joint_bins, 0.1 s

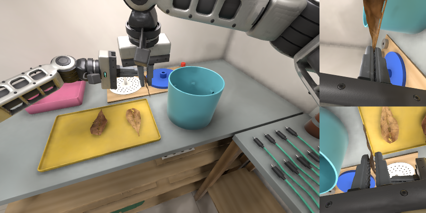R joints 104 21 -84 96 94 -96 70, 449 -34 1043, 19 2 -98, -9 100 0, 10. L joints 71 34 -72 82 140 -41 20, 536 -17 1027, 12 -97 -20, 0 20 -98, 1. Torso joints 372. Base. Head -10 43. Camera 121 -15 1250, 72 -13 -69, -18 -98 0

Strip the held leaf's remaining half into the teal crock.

128 126 128 127 128 128 129 19 128 128 128 128 128 128 128 1 128 128 128 128 128 128
